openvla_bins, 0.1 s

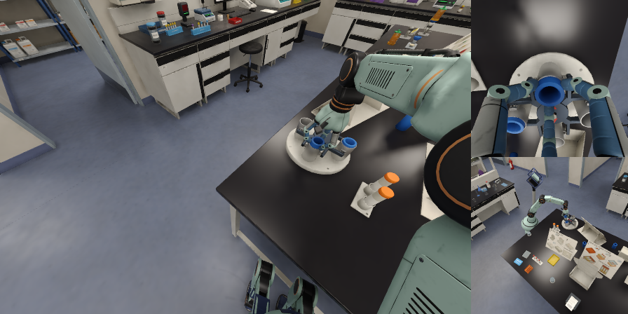R 303 -57 578, 0 59 81, -21 -79 58, 40, tips 0 -28 146, 24 14 146, -24 13 146. Base. Head 23 53. Camera 549, 0 -60 -80

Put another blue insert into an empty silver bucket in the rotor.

128 128 128 128 128 128 44 128 124 130 132 131 131 124 131 131 128 128 128 128 128
